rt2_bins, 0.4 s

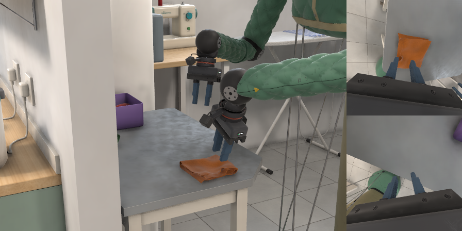R 480 -143 92, 19 19 -96, 71 -70 0, 35. L 572 287 76, 7 -36 -93, 16 -92 36, 30. Base. Camera 1019 1442 560, -25 -92 -30, -96 27 -2

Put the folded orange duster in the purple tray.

0 128 128 128 128 128 128 173 129 128 129 129 128 128 184 128 128 128
